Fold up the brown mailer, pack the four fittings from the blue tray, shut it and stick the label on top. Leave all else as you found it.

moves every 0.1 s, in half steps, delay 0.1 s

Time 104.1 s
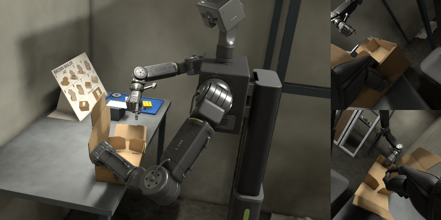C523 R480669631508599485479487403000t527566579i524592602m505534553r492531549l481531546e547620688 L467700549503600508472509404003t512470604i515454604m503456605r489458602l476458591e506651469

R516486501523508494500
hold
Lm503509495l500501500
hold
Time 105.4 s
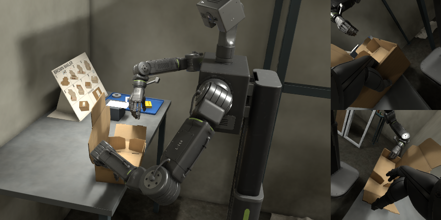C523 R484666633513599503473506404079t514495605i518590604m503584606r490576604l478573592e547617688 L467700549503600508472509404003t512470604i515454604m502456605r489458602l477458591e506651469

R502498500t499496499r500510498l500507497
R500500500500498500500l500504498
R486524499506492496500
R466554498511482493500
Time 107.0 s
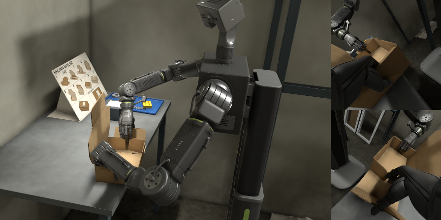C523 R474689623518597515488517402081t513489603i518581606m503584605r490582602l477583588e528626678 L467700549503600508472509404003t512470604i515453604m501456605r489458602l477457591e506651469

R500500468i500497500m500495500r500496500l500496502
R500500474t500502501i500496500m500494501r500496500
R499502480i500496500m500494501r500496500l500496502
R501500484i500496500m500495500r500496500l500496502
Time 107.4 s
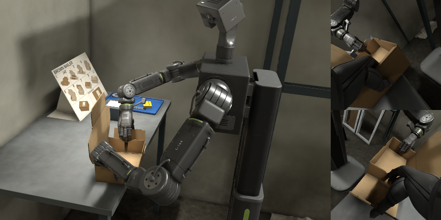C523 R474689618518597515488517402078t513486602i518576606m503578605r490576602l477579590e525627677 L467700549503600508472509404003t512470604i515453604m501456605r489458602l477457591e506651469

R501500486i500496500m500495500r500496500l500496501
R501500488t499511503m500499499r500496500l500495501
R501496488498500500500t500526505i500491500m500496499
R501492488t501540503i500485499m500493499l500500499
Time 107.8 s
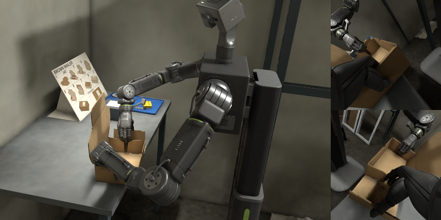C523 R473689616518597515488517402069t513490603i518571606m503573605r490571602l477571593e524628676 L467700549503600508472509404003t512470604i515453604m501456605r489458602l477457591e506651469

R501484488494500502500t501538500i500484498m500492499
R501478486492502501500t501532494i500484496m500488498r500498500l499501499
R501474484488502503500t502525490i500485496m500485498r500493500l499496499
R501472482484502505500t501517490i499482496m500481498r500489500l499492499
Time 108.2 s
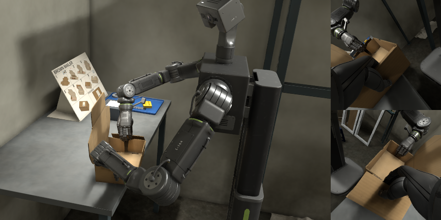C523 R473687614517598512487514402012t514532604i518552603m503562603r490569602l477568593e524628676 L467700549503600508472509404003t512470604i515453604m501456605r489458602l477457591e506651469

R500474478477500510500t500507495i499489499m500488500r499493500l499496499 Lt499469484l500501500
R500476476469500514500t499499499i500498500m500498501r500495500l499499499
R500478474465500517500t499487502i501514501m500514502r500503500l500503499
R500482474460498519500t498491502i501511501m500509502r500499500l501496499
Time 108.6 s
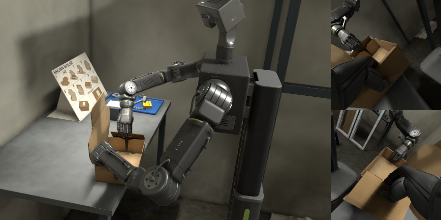C523 R473682610512599499487501401008t514529602i517549604m503549603r490560602l476563592e526628677 L467700548503600508472509404003t511470604i515453604m501456605r489458602l477458591e506651469

R500486474463498517500t498488502i500512501m500509501r500501500l501500500e526514506
R500488474463496517500i500503500m500502500r500499500l500499500
R500490472465496515500t499490500i500506500m500507500r500505500l500506500
R500492474465496515500t500495500i500501500m500502500r500502500l500502500
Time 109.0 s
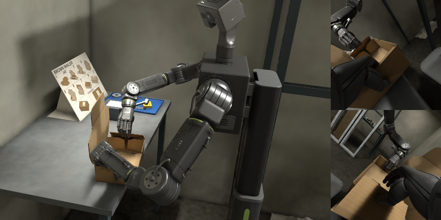C523 R472680605502598478489478403033t512515605i518561605m503560605r490561603l477562592e531630678 L467700549503600508472509404003t511470604i515453604m501456605r489458602l477458591e506651469

R500494476469498512500t500492500i500506501m500507501r500506500l500506500
R500496478471498508500t500496500i500503500m500503500r500503500
R502496478474500504500t500491499i500508500m500508500r500508500l500508500
R501496480474500502500t499496500i500503500m500503500r500503500l500504500
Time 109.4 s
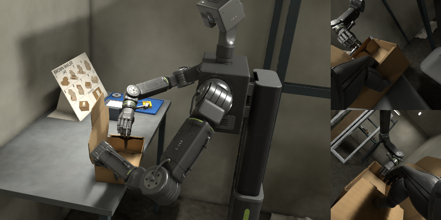C523 R472679600497592461493461408047t513506605i518566605m503566605r490567603l477569592e534634677 L467700549503600508472509404003t511470604i515453604m501456605r489458602l477458591e506651469

R502490498t499493499i500507500m500507500r500507500l501504500
R503478518i500504500r500504500l500503499
R505470536500500500500t500491499i500509500m500509500r500509500l500507498
R507464547504500500500t500489499i500511500m500511500r500511499l500507497
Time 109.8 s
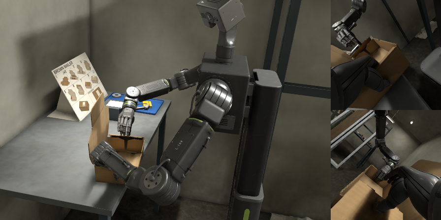C523 R472676600496588453493453412062t512499604i518574605m503574605r490574603l477575592e536637677 L467700549503600508472509404003t511470604i515453604m501456605r489458602l477458591e506651469

R506462551506500500500t500490499l500509496
R506462553508500499500t500497500i500502500m501503500r500503500l500504498
R504460556510500499500t501500500i500500499m501501500r500501500l499504498e510458525
R506460557510498499500t500505502i500500499
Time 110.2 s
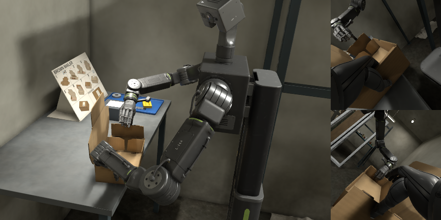C523 R472670609496590456493456411081t512488603i518582606m503583605r489583602l477580590e539632680 L467700549503600508472509404003t511470604i515453604m501456605r489458602l477458591e506651469

R506458561510500499500t500506502i500501500
R506458559510500499500
R505468544t500504501
R504482524t500502500
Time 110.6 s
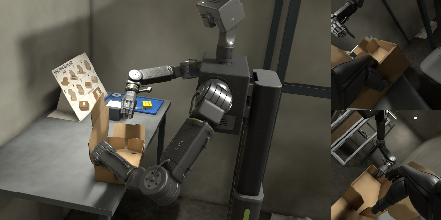C523 R473664619497592461492461408077t513494605i518583605m504583605r489584602l477581589e541626684 L467700549503600508472509404003t511470604i515453604m501456605r489458602l477458591e506651469

hold
hold
hold
R500506496507520492500t500499500i500501500m500501500r500501500l500503499
R501512492511542485500t500498500i500502500m500502500r500502500l500504498 Lt498469483m503511494r500503498l500499500
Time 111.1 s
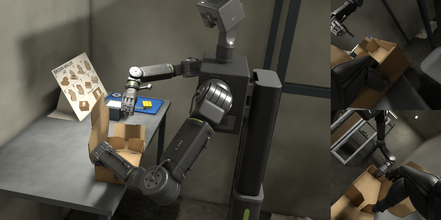C523 R473663621497593462492462408075t513496605i518583605m504583605r489584602l477581589e542624685 L467700549503600508472509404003t511470604i515453604m501456605r489458602l477458591e506651469

R499516490518560479500t500498500i500502500r500502500
R501518488518568477500t500498500i500502500m500503500r500503500l500503499
R499518488518568477500
R499518488518568477500t500498499i500502499m500503499r500503500l500502499 Lt499469484r501502499l500501500
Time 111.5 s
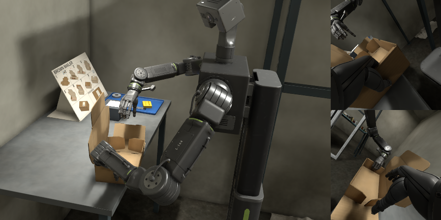C523 R473665620498596471464472411080t513493604i518586605m504585606r489586602l477585587e545621687 L467700549503600508472509404003t511470604i515453604m501456605r488457602l477457591e506651469

R499518490518568477500m500502500
R499518490518568475500t500497499i500503499m500502500r500502500
R497520490518570477500
R495524490518570477500t500499500i500503499
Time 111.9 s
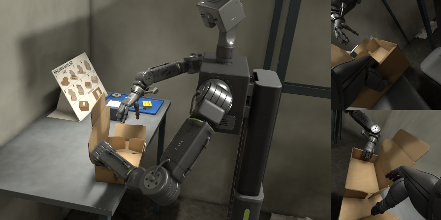C523 R472669619502598482430488430081t513491604i518585605m504589605r489589602l477587586e546619688 L467700549503600508472509404003t511470604i515453604m501456605r489457602l477458591e506651469

R493534491513572481500t500499500i500502499m500501500l500501500
R490546493509572483500
R490560495505574486500
R490570495505570490500
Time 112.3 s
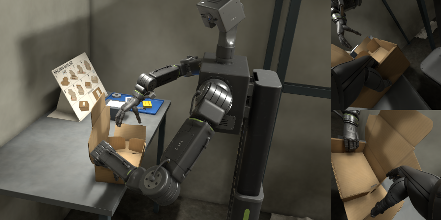C523 R471674617508599488407503462081t512489603i518589604m504589605r489590602l477587586e542623685 L467700549503600508472509404003t511470604i515453604m501456605r489457602l477458591e506651469

R492578495502552494500e480550472
R497580492
R499568484
R500554472
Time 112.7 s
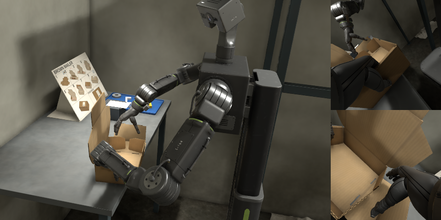C523 R470686617509599486401508494081t512489603i518589604m504590605r489590602l477586587e539631681 L467700549503600508472509404003t511470604i515453604m501456605r489457602l477458591e506651469

R499530458
R498514444
R499504438
R499500436
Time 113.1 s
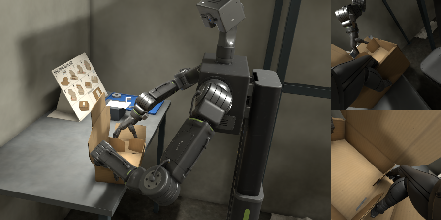C523 R469693611509599486400508495081t512489603i517589604m504590605r489590602l477586587e536637677 L467700549503600508472509404003t511470604i515453604m501456605r489457602l477458591e506651469

R499500438i501500500
R498498440500500500500i501500500
R498498442t502501500
R500498446 Li502516492m503512493l500499500
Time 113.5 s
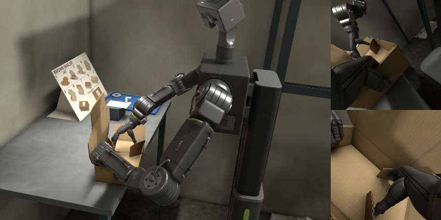C523 R469694601509599487400508495081t511489603i518589604m504589605r489590602l477586587e531642671 L467700548503600508472509404003t511470604i515453604m501456605r489457602l477458591e506651469

R499498462t503500500
R501498484
R503496520t502498500 Lm498511494
R506492553e521472536
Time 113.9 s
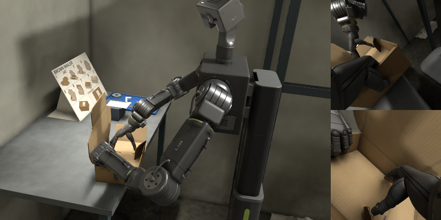C523 R468694593509599487400508495081t513490603i518589604m503589605r489590602l477587586e527645666 L467700548503600508472509404003t511471604i515454604m506455605r489457602l477457591e506651469

R507486573e530458550
R506478579 Li502516492m504512493l500501500
R507466573m499501499
R505452567
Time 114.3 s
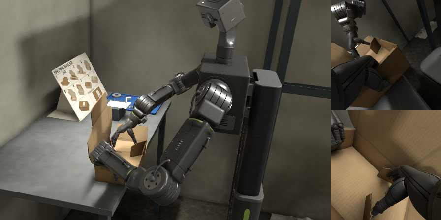C523 R469692603509599487400508495081t514489603i518589604m504589606r489590602l477587586e531640673 L467700549503600508472509404003t509470604i515453604m501456605r489457602l477457591e506651469

R506436557t499500500 Li499512495
R504430550
R505446534i500501500m500500501
Lt501469483
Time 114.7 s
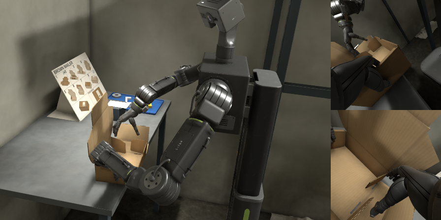C523 R469683613509599486400508495081t513489603i518589604m503590605r489590602l477587586e536632680 L467700549503600508472509404004t510471604i519453604m501456605r489457602l477457592e506651469

hold
hold
hold
hold
